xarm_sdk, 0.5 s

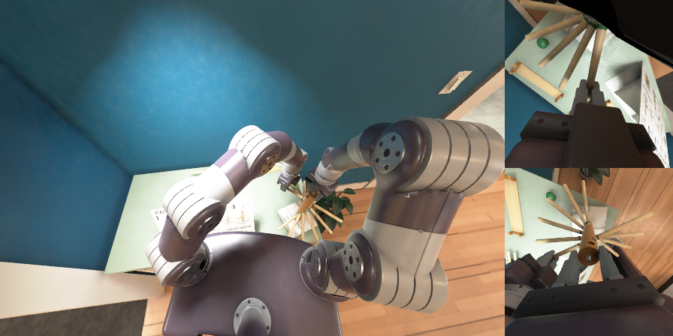R 327 -213 330, 1 -1 -100, -74 -68 0, 37. L 392 -114 249, -1 2 -100, -83 55 2, 11. Base. Camera 14 4 933, 57 4 -82, 8 -100 0
right.set_servo_cartesian([326.8, -213.1, 330.4, -179.8, -0.8, -47.4])
right.set_gripper_position(335)
left.set_servo_cartesian([391.9, -113.8, 248.7, 179.1, 0.8, -123.4])
left.set_gripper_position(98)
base.move(0.0, 0.0, 0.0)

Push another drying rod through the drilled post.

right.set_servo_cartesian([325.3, -212.2, 330.3, -179.7, -0.2, -58.1])
right.set_gripper_position(245)
left.set_servo_cartesian([410.2, -129.2, 248.3, 179.4, 0.9, -135.3])
left.set_gripper_position(0)
